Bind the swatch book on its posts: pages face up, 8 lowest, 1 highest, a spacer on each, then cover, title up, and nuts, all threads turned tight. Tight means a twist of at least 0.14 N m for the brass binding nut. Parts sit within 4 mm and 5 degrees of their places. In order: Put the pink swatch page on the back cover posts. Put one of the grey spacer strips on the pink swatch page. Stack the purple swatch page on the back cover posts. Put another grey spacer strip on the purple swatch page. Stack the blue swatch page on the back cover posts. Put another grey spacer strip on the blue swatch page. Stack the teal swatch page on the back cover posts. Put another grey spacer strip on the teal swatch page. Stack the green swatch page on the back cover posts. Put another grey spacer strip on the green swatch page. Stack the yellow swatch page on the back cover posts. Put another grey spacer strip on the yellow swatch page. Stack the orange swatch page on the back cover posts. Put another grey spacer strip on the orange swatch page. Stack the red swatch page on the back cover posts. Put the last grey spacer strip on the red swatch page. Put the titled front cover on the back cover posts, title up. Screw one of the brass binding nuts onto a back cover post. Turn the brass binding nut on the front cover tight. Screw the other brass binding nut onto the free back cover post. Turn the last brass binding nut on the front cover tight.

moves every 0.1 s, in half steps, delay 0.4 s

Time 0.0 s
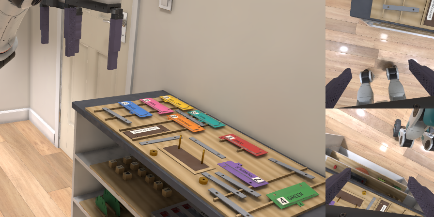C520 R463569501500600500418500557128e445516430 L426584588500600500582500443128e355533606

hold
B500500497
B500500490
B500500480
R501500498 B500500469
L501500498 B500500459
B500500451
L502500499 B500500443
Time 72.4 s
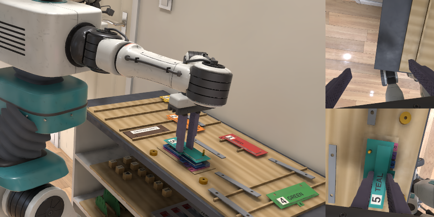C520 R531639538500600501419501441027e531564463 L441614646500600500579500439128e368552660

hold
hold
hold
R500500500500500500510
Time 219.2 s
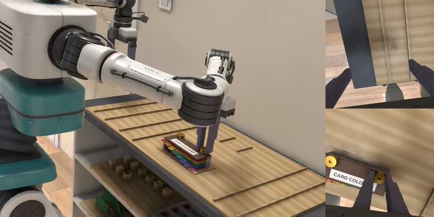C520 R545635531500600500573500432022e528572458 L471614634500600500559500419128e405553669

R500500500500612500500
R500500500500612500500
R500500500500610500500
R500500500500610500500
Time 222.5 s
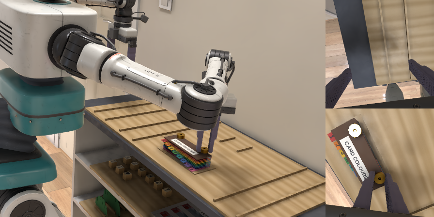C520 R545635531500600500600500503022e528575459 L471614634500600500559500419128e405553669

R500500500500474500500
R500500500500430500500
R500500500500400500500e501492498
R500500500500390500500
R500498500500390500500
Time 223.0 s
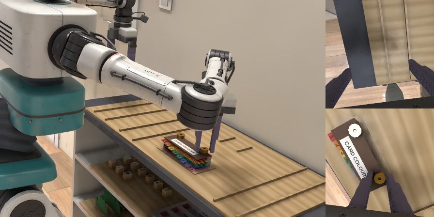C520 R545635531500600500600500505031e528575459 L471614634500600500559500419128e405553669

R500500500500390500500
R500500500500388500500
R500500500500388500500
R500500500500390500500
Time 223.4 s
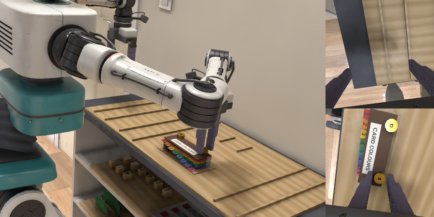C520 R545635531500600500570500572031e528574459 L471614634500600500559500419128e405553669

R500500500500390500500e501490498
R500500500500388500500
R500500500500388500500
R500500500500390500500
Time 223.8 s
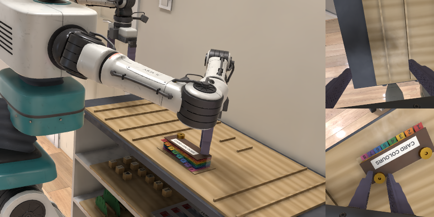C520 R545635531500600500493500600031e528574459 L471614634500600500559500419128e405553669

R500500500498390499500
R500500500498388499500
R500500500500388500500
R501500498500390500500
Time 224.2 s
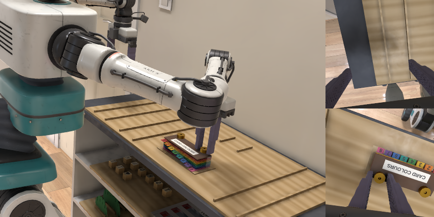C520 R545635531500600500420500560031e528573458 L471614634500600500559500419128e405553669

R500500500500390500500
R500500500500388500500e501490498
R500500500500388500500
R500500500500390500500
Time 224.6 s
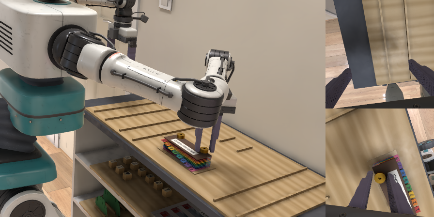C520 R545635531500600500402500480031e528573459 L471614634500600500559500419128e405553669

R500500500500390500500
R500500500500390500500
R500500500500388500500
R500500500500388500500
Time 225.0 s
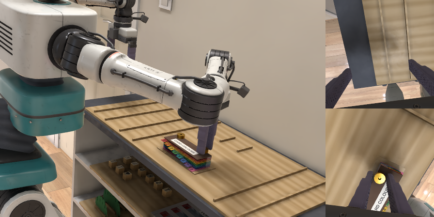C520 R545635531500600500450500414031e528572458 L471614634500600500559500419128e405553669

R500500500500390500500
R500500500500414500500
R500500500500458500500
hold
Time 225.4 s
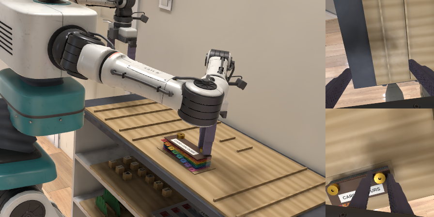C520 R545635531500600500531500405031e528572458 L471614634500600500559500419128e405553669

hold
R500500500502502501488
hold
R500500500500500500500
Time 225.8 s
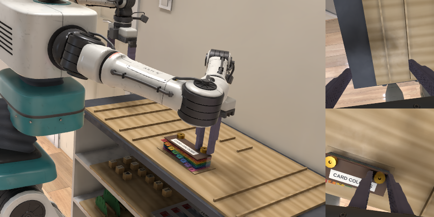C520 R545635531500600500573500432031e528573459 L471614634500600500559500419128e405553669

hold
hold
hold
R500500500500508500500
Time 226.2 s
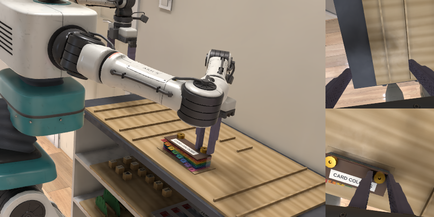C520 R545635531500600501573500431031e528573458 L471614634500600500559500419128e405553669

R500500500500548500496e501494502
R500500500500588500500
R500500500500606500500
R500500500500610500500
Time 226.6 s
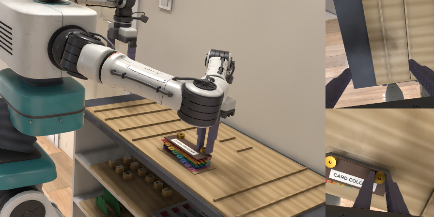C520 R545635531500600500572500431022e528573458 L471614634500600500559500419128e405553669

R500500500500612500500
R500500500500612500500
R500500500500612500500e500498500
R500500500500610500500
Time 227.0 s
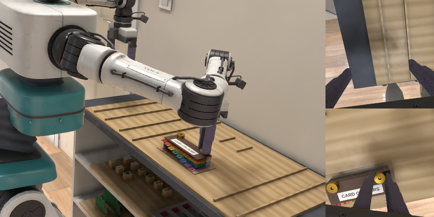C520 R545635531500600500515500401022e528572458 L471614634500600500559500419128e405553669

R500500500500610500500
R500500500500612500500
R500500500500612500500
R500500500500612500500e501494498
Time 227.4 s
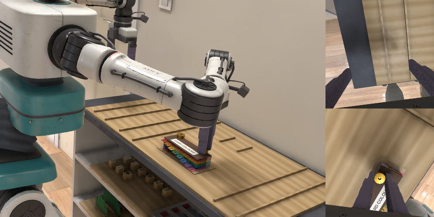C520 R545635531500600500436500423022e528573458 L471614634500600500559500419128e405553669

R500500500500610500500
R500500500500610500500
R500500500500612500500
R500500500500612500500
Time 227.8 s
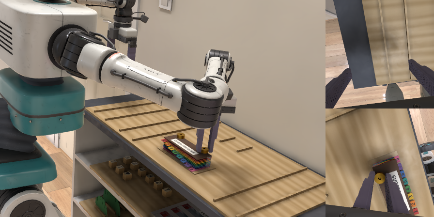C520 R545635531500600500400500497022e528573458 L471614634500600500559500419128e405552669

R500500500500612500500
R500500500500610500500
R500500500500610500500
R500500500500612500500e500498500
